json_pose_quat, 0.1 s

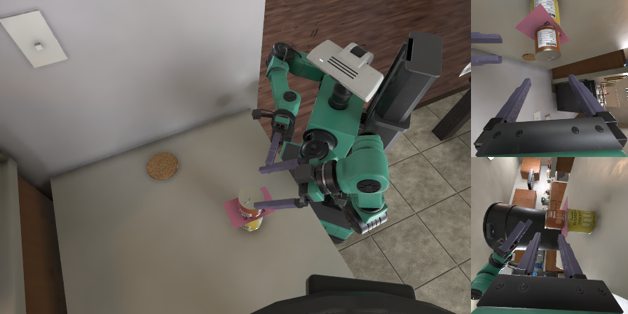R 190 369 133, -4 100 0, 0 0 -100, 36. L 177 478 212, 82 16 -55, -20 98 0, 80. Camera 121 781 831, 20 -49 -85, -93 -36 -1
{"right": {"position": [0.190, 0.369, 0.133], "rotation": [0.707, -0.707, -0.014, 0.016], "gripper": 0.036}, "left": {"position": [0.177, 0.478, 0.212], "rotation": [0.471, -0.088, 0.877, 0.047], "gripper": 0.080}}

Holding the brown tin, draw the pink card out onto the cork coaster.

{"right": {"position": [0.189, 0.368, 0.114]}, "left": {"position": [0.177, 0.478, 0.192]}}
